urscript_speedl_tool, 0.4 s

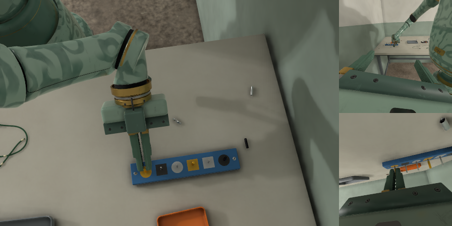R -61 623 114, 11 60 -79, 99 0 14, 4. L -200 424 829, 20 8 -98, -95 26 -17, 110. Camera 658, -2 95 32, 100 2 0

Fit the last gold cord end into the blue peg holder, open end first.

speedl(in_tool([0.002, 0.000, 0.001, -0.01, 0.01, 0.01]), a=5) # right
rq_move(211) # right
speedl(in_tool([0.000, 0.000, 0.000, 0.00, 0.00, 0.00]), a=5) # left
rq_move(0) # left
